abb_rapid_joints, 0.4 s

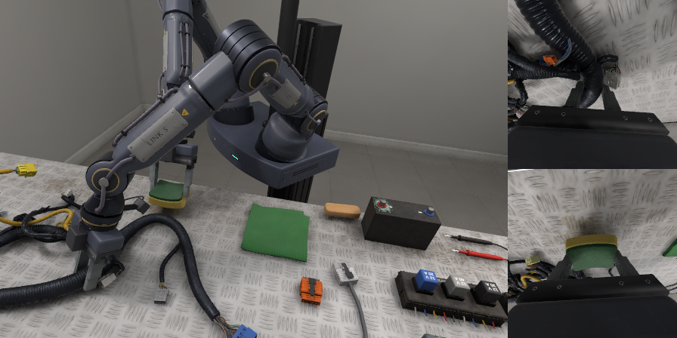R joints -40 53 3 100 -44 22 34, 434 151 65, 29 29 -91, -71 70 0, 76. L joints 9 53 4 77 -51 31 41, 660 275 23, 41 9 -91, -21 98 0, 35. Torso joints 541. Camera 627 732 541, -51 -65 -56, -81 58 8
T_ROB_R: MoveAbsJ [-40.3,52.9,2.5,99.6,-43.9,21.8,33.5], vmax, fine, tool0;
T_ROB_R: g_MoveTo 76.0;
T_ROB_L: MoveAbsJ [8.5,53.0,4.0,77.0,-51.0,30.8,41.4], vmax, fine, tool0;
T_ROB_L: g_MoveTo 35.5;
Set_torso [541.3];

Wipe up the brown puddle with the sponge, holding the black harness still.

T_ROB_R: MoveAbsJ [-38.1,46.8,8.2,97.8,-39.8,30.7,28.5], vmax, fine, tool0;
T_ROB_R: g_MoveTo 75.0;
T_ROB_L: MoveAbsJ [8.0,53.1,3.5,76.9,-51.0,30.9,42.8], vmax, fine, tool0;
T_ROB_L: g_MoveTo 26.1;
